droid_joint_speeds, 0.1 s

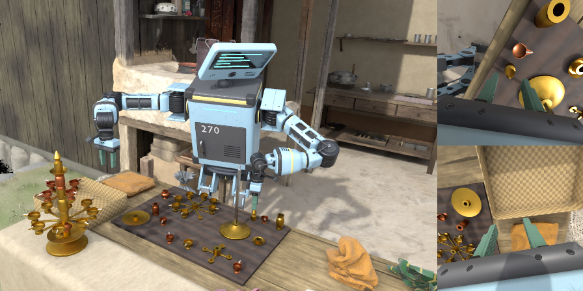R joints 104 76 -88 106 89 -89 -138, 429 -440 237, 0 0 -100, -20 -98 0, 50. L joints 73 57 -81 130 61 -86 -15, 325 234 97, 0 0 -100, 100 4 0, 44. Torso joints 469. Base. Camera 1765 412 900, -91 -23 -34, -26 96 5

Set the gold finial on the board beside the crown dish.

[0.01, 0.00, 0.01, 0.01, 0.00, -0.01, 0.00, 0.54, -0.20, -0.08, -0.16, -0.25, -0.30, 0.25, -0.06, 0.60, -0.003, 0.000, 0.000, 0.00]
